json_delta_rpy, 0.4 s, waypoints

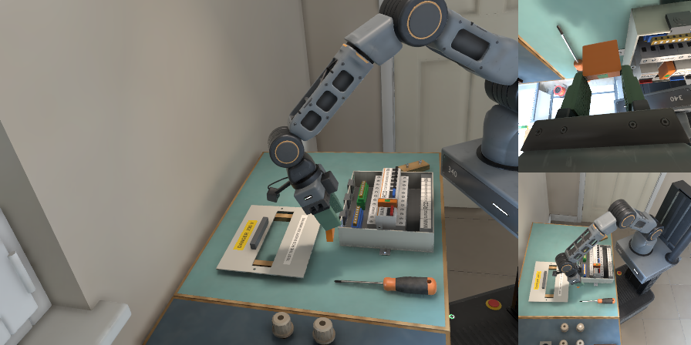R 510 27 127, -39 18 -90, -42 -91 0, 43. Base. Camera 739 797 703, -10 -87 -49, -97 20 -16

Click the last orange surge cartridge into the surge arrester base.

{"arm": {"position": {"x": -64.8, "y": -24.2, "z": 15.5}, "rotation": {"roll": -0.2, "pitch": 0.2, "yaw": 36.5}, "grip": 0.35}}
